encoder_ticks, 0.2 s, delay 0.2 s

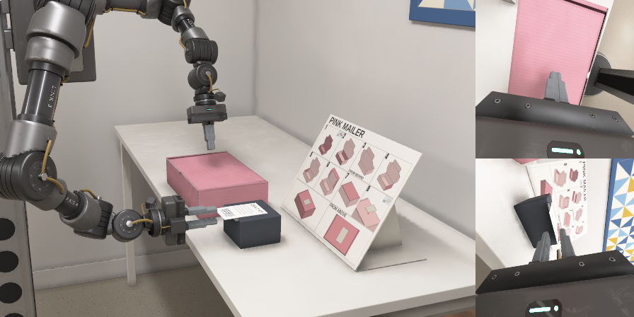R joints -25 28 -35 93 46 20 -62, 371 -326 855, 100 1 -1, 1 0 100, 20. L joints 88 12 -122 98 -37 -5 -96, 476 16 932, 1 -36 -93, -100 -3 0, 0. Torso joints 871. Base. Camera -32 -1623 1412, 33 90 -29, 94 -34 1
1766,2368,1652,3102,2569,2271,1344,20,3045,2186,662,3162,1625,1996,960,0,871,0,0,2048

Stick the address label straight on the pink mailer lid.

1791,2365,1654,3093,2555,2255,1343,20,3068,2169,663,3099,1597,2057,945,0,871,0,0,2048
